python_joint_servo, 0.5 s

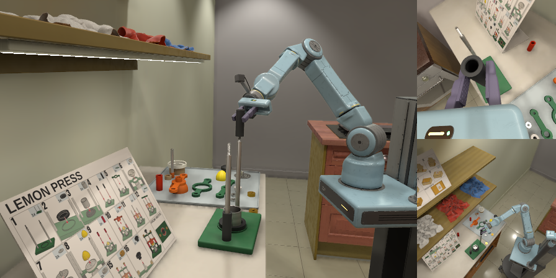R joints 49 38 80 117 15 -3 125, 583 179 340, 60 67 -43, 75 -67 0, 25. Torso joints 595. Base. Camera 733 1178 495, -6 -97 -22, -100 6 1
arm.servo_j([0.856, 0.659, 1.393, 2.036, 0.261, -0.055, 2.180])
arm.gripper.move(0.025)
torso.move(0.595)
base.move(0.000, 0.000, 0.000)

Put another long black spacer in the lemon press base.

arm.servo_j([0.844, 0.686, 1.381, 2.055, 0.262, -0.093, 2.175])
arm.gripper.move(0.018)
